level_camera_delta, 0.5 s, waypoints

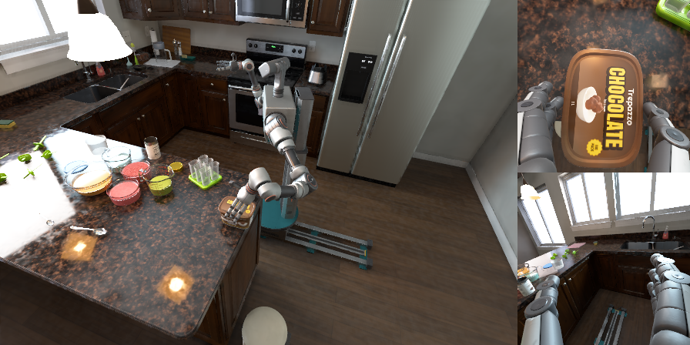R -284 636 2065, -99 7 -11, -10 7 99, 126, tips 0 -75 145, 23 74 147, 0 74 147, -23 74 147. L -66 904 858, -42 89 16, 33 -1 94, 115, tips 0 67 145, 23 -78 145, 0 -65 147, -23 -78 145. Base. Camera 1005, 2 63 78, 100 -4 0

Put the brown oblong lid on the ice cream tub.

R500500500 L500501500500500500510t500506501i500500500m500495501r500500500 B500500500
